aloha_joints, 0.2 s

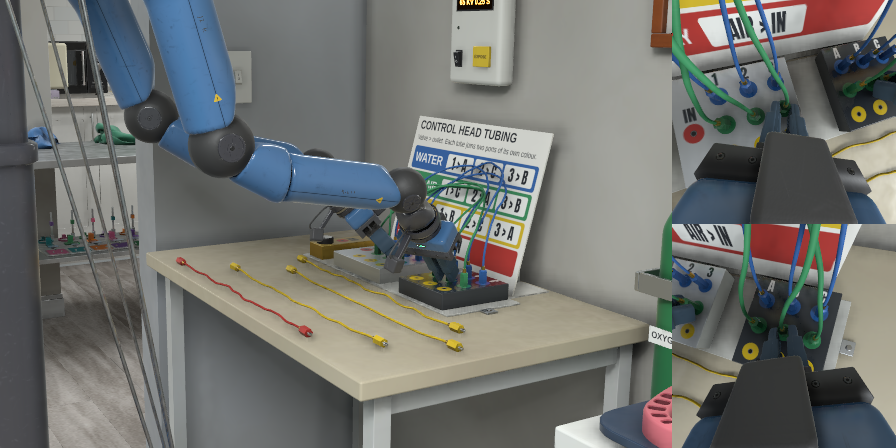R joints 4 8 73 27 -46 -42, 609 -184 53, 61 28 -74, 42 -91 1, 14. L joints -23 14 65 2 -37 -3, 609 -15 53, 61 -28 -74, -42 -91 0, 14. Torso joints 777. Base. Camera -380 -1514 466, 49 85 -20, 87 -50 1
[-0.404, 0.242, 1.132, 0.034, -0.640, -0.054, 0.15, 0.077, 0.135, 1.277, 0.469, -0.800, -0.740, 0.15, 0.777, 0.000, 0.000, 0.000]

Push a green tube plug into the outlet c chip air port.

[-0.403, 0.249, 1.116, 0.036, -0.634, -0.056, 0.27, 0.080, 0.141, 1.264, 0.473, -0.798, -0.745, 0.27, 0.777, 0.000, 0.000, 0.000]
